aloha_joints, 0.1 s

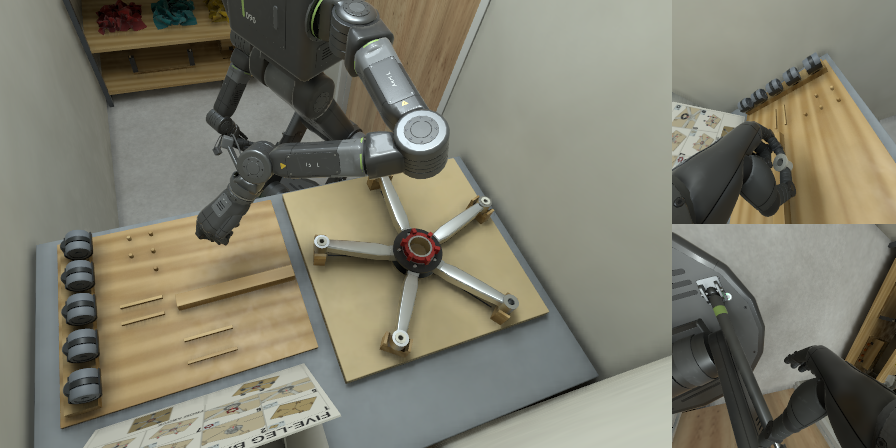R joints -21 5 -3 57 6 -65 60, -42 -210 488, -65 53 -54, 3 -69 -72, 96, tips 15 -12 123, 21 106 124, 4 106 125, -12 107 122, -28 104 102. L joints 89 67 -108 118 50 -50 56, 440 267 948, -3 2 -100, -98 19 3, 3, tips 18 -33 106, 19 -58 108, 7 -45 63, -10 -43 56, -22 -42 51. Torso joints 364. Base. Camera 687 720 1776, -46 -30 -84, -68 73 11
[1.554, 1.167, -1.885, 2.066, 0.870, -0.880, 0.985, 0.03, 0.018, -0.033, 0.106, 0.019, -0.058, 0.108, 0.007, -0.045, 0.063, -0.010, -0.043, 0.056, -0.022, -0.042, 0.051, -0.366, 0.080, -0.052, 0.991, 0.110, -1.142, 1.053, 1.00, 0.015, -0.012, 0.123, 0.021, 0.106, 0.124, 0.004, 0.106, 0.125, -0.012, 0.107, 0.122, -0.028, 0.104, 0.102, 0.364, 0.000, 0.000, 0.000]

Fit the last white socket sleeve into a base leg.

[1.554, 1.337, -1.879, 2.158, 0.845, -0.959, 1.053, 0.00, 0.018, -0.038, 0.103, 0.020, -0.050, 0.104, 0.007, -0.045, 0.063, -0.010, -0.042, 0.056, -0.022, -0.042, 0.051, -0.364, 0.080, -0.052, 0.986, 0.109, -1.140, 1.053, 1.00, 0.015, -0.012, 0.123, 0.021, 0.106, 0.124, 0.004, 0.106, 0.125, -0.013, 0.107, 0.122, -0.028, 0.104, 0.102, 0.365, 0.000, 0.000, 0.000]
